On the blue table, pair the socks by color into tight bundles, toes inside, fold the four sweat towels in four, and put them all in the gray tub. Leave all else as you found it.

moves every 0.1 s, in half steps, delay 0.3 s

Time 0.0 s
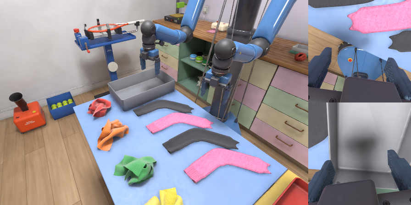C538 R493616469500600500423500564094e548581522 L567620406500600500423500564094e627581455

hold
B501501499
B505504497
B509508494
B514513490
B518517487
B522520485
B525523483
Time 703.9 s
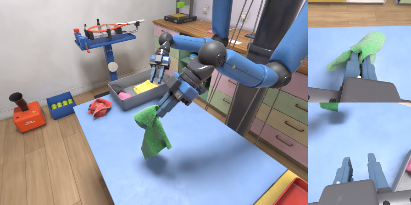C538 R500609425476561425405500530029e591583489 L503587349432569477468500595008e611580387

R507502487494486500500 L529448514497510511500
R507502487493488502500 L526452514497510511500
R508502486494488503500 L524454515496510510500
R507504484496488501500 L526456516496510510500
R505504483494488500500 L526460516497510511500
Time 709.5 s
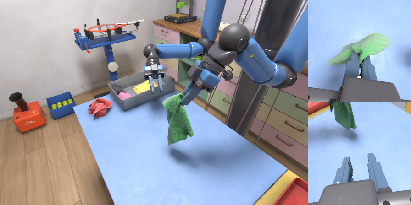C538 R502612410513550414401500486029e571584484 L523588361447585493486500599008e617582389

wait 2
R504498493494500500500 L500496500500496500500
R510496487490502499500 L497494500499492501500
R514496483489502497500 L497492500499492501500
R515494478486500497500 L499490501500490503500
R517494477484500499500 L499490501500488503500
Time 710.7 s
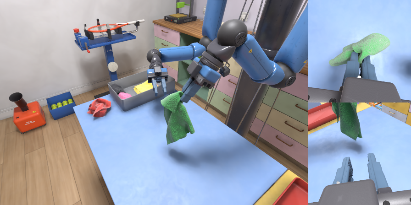C538 R507610402512533406401500487029e575584485 L522585361447583485472500596008e616582390

R519492474480502498500 L497488500500486503500
R519492471480502498500 L497488500499486501500
R519492471482502499500 L497488500497486503500
R518492473482500499500 L496488501497486503500
R519492474483500497500 L496488501499486501500
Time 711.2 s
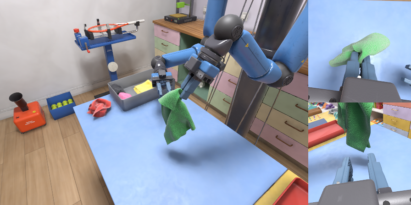C538 R512608395512517402401500488029e577584486 L521583361448582478460500592007e614581390

R518492476483502497500 L496490501500486503500
R518492476483502497500 L499492501500488503500
R518492476483500497500 L500490500499488501500
R517494477484500499500 L497490500499488501500
R512494479486500500500 L497492500499490501500
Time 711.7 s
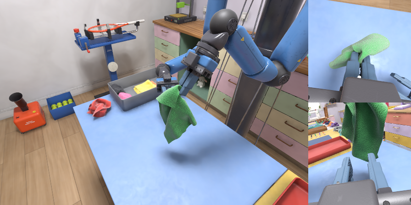C538 R517606388511500401401500489029e577584486 L520580361450581469448500585007e612581391

R510494481487500499500 L497492500499492501500
R511494486489500497500 L499492501500492500500
R508498491 L500496500500494500500
hold
hold
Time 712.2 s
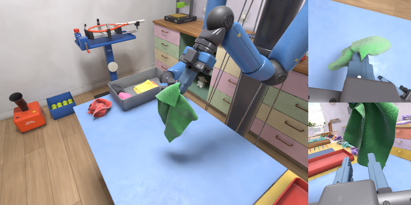C538 R521604381510485402401500490029e574584485 L520577362452580463439500579003e610580392

hold
hold
hold
hold
hold
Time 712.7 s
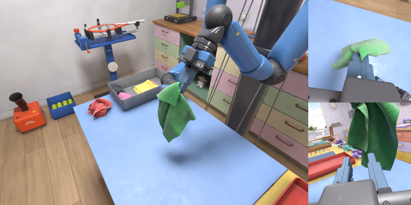C538 R522604381510484402401500490029e574584484 L520577361453580463438500579003e609580392

hold
hold
hold
hold
hold
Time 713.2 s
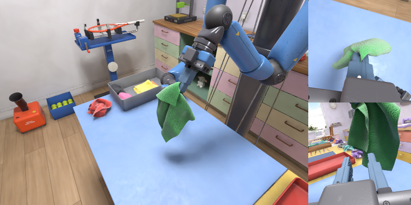C538 R522604381510484402401500490029e574584484 L520577361453580463438500579003e609580392

hold
hold
hold
hold
hold
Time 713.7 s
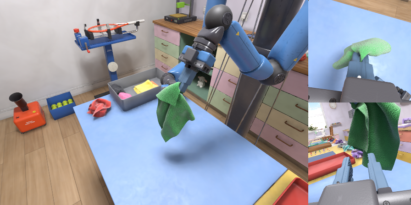C538 R522604381510484402401500490029e574584484 L520577361453580463438500579003e609580392

hold
hold
hold
hold
hold
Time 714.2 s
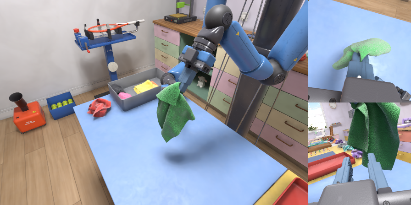C538 R522604381510484402401500490029e574584484 L520577361453580463438500579003e609580392

hold
R499498499501496501500
R494498497501492501500
R491498495504488501500
R493498493504486501500
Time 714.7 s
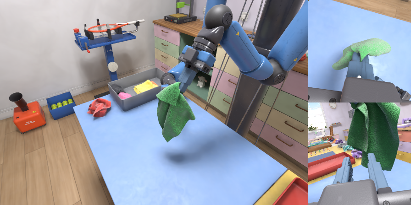C538 R522604381512485402401500488029e574584484 L520577361453580463438500579003e609580392

R493496493504486501500
R491498495504486501497
R490498493506484503500
R490498493507484501500
R491496495506484500500
